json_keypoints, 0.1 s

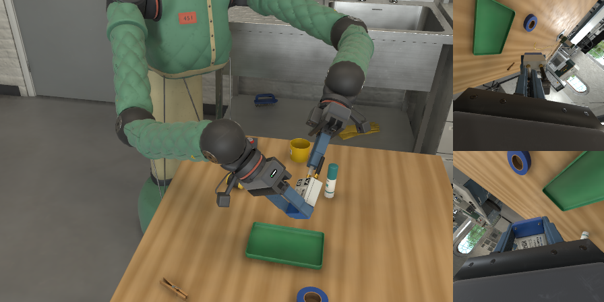R 1124 -265 155, 53 53 -66, -79 3 -61, 54. L 1065 -183 210, 43 -69 -58, 66 -20 73, 7. Camera 1659 -738 747, -73 42 -54, 50 87 0
{"right": {"points": [1060.4, -329.5, 234.6, 1153.2, -266.5, 178.1, 1094.3, -264.4, 132.7]}, "left": {"points": [1013.0, -100.5, 280.0, 1073.6, -185.9, 219.9, 1056.0, -180.5, 200.4]}}

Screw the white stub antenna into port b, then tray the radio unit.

{"right": {"points": [1060.2, -328.6, 235.6, 1149.5, -266.5, 175.5, 1098.5, -264.4, 136.3]}, "left": {"points": [1013.4, -101.5, 281.2, 1068.0, -189.1, 219.1, 1062.3, -178.9, 202.9]}}
